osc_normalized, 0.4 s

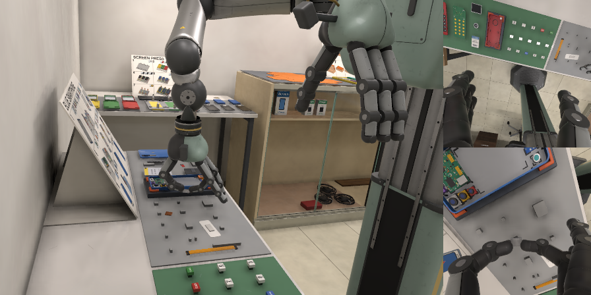R 455 -187 910, -5 -1 -100, -85 52 4, 10, tips 0 -15 129, 23 82 143, 0 12 130, -23 90 140. L 408 198 1190, 0 0 -100, 0 -100 0, 126, tips 0 76 145, 23 -74 147, 0 -74 147, -23 -74 147. Base. Camera 769 556 1282, -45 -84 -30, -89 44 9

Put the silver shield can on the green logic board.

[0.080, -0.368, -0.001, 0.000, 0.069, -0.869, 1.00, 0.000, 0.000, 0.000, 0.000, 0.000, 0.000, 0.000, 0.000, 0.000, 0.000, 0.000, 0.000, 0.000, -0.003, 0.001, 0.000, 0.000, 0.000, -1.00, 0.000, 0.000, 0.000, 0.000, 0.000, 0.000, 0.000, 0.000, 0.000, 0.000, 0.000, 0.000, 0.000, 0.000, 0.000]
